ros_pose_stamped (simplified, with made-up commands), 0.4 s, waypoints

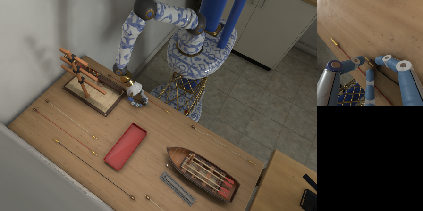R 463 -47 19, 0 57 -82, 1 -82 -57, 25, tips 0 -21 147, 18 10 146, -18 10 146. Base. Camera 964 316 1152, -42 -22 -88, -55 83 6
pose: {position: {x: 0.4628, y: -0.0474, z: 0.0193}, orientation: {x: -0.954, y: -0.005, z: 0.000, w: 0.300}}
gripper: {position: 0.0252}
thumb: {thumb_x: 0.0000, thumb_y: -0.0211, thumb_z: 0.1468}
index: {index_x: 0.0178, index_y: 0.0102, index_z: 0.1460}
middle: {middle_x: -0.0176, middle_y: 0.0099, middle_z: 0.1462}
base: {forward: 0.0000, left: 0.0000, turn_left: 0.000}

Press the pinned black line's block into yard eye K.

pose: {position: {x: 0.4629, y: -0.0478, z: 0.0160}, orientation: {x: -0.954, y: -0.005, z: -0.001, w: 0.299}}
gripper: {position: 0.0239}
thumb: {thumb_x: 0.0000, thumb_y: -0.0181, thumb_z: 0.1468}
index: {index_x: 0.0168, index_y: 0.0107, index_z: 0.1475}
middle: {middle_x: -0.0166, middle_y: 0.0102, middle_z: 0.1476}
base: {forward: 0.0001, left: 0.0000, turn_left: 0.000}
